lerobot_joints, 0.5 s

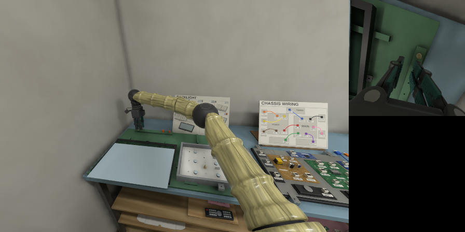R joints 101 3 82 56 -76 -90 -22, 902 144 80, -2 0 -100, 96 -28 -2, 25. Torso joints 486. Base. Head -8 27. Camera 141 -12 544, 88 -12 -46, -13 -99 0
{"j1.pos": 100.7, "j2.pos": 3.0, "j3.pos": 81.7, "j4.pos": 55.8, "j5.pos": -75.9, "j6.pos": -90.4, "j7.pos": -22.0, "grip.pos": 22, "t1.pos": 486.3, "forward.pos": 0.0, "left.pos": 0.0, "turn_left.pos": 0.0, "pan.pos": -7.7, "tilt.pos": 27.3}

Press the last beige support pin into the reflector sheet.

{"j1.pos": 99.5, "j2.pos": -5.6, "j3.pos": 81.2, "j4.pos": 40.3, "j5.pos": -76.4, "j6.pos": -91.1, "j7.pos": -28.7, "grip.pos": 22, "t1.pos": 486.5, "forward.pos": 0.1, "left.pos": 0.0, "turn_left.pos": 0.0, "pan.pos": -7.7, "tilt.pos": 27.4}
